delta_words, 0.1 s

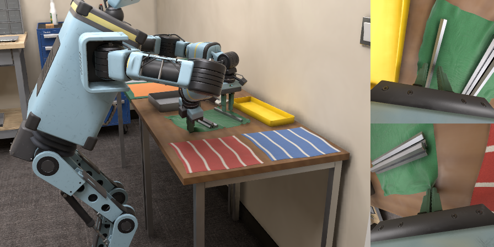R 12 580 1567, -2 93 38, 46 35 -82, 2. L 175 567 1773, 0 100 0, -87 0 -49, 24. Base. Camera 1381, 0 34 94, 100 1 0

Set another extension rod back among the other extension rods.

R right 0 close 2 L down 2 tipaway 0 B500500500
